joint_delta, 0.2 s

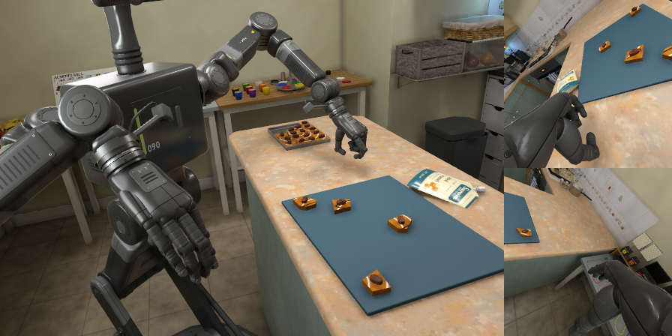R joints 66 64 -40 130 -113 98 -127, 400 -267 1133, 0 0 -100, 100 0 0, 96, tips 15 -12 123, 21 106 124, 4 106 125, -13 107 122, -28 104 102. L joints 23 111 -56 116 100 -17 -6, 326 475 962, 0 0 -100, -98 22 1, 18, tips 17 -24 107, 17 -70 108, 6 -43 75, -10 -41 66, -21 -39 60. Torso joints 353. Base. Camera 781 -538 1458, -58 69 -42, 79 60 -10

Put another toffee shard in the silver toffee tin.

L500364625456465353444499t500501500i500500500m500500500r500500500l501500499 B500500500
